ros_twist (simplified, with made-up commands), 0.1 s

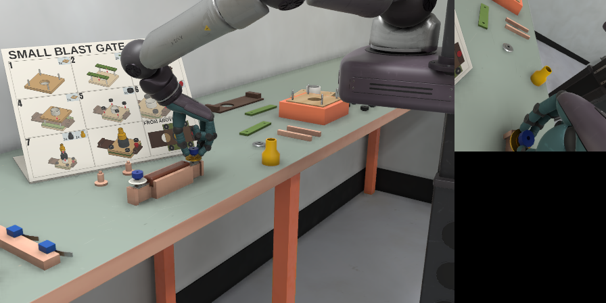R 448 185 64, 0 0 -100, -62 -78 0, 16, tips 15 30 125, 24 61 126, 7 62 127, -10 40 66, -22 39 59. Base. Camera -133 1173 448, 43 -84 -32, -89 -45 0

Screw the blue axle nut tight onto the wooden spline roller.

twist: {linear: {x: 0.000, y: 0.000, z: 0.000}, angular: {x: 0.05, y: -0.01, z: -1.96}}
gripper: {position: 0.000}
thumb: {thumb_x: 0.007, thumb_y: 0.054, thumb_z: -0.023}
index: {index_x: 0.000, index_y: -0.019, index_z: -0.010}
middle: {middle_x: -0.001, middle_y: -0.029, middle_z: -0.016}
ring: {ring_x: 0.000, ring_y: 0.000, ring_z: -0.010}
little: {little_x: 0.007, little_y: 0.000, little_z: -0.014}
cmd_vel: {linear: {x: 0.000, y: 0.000}, angular: {z: 0.00}}
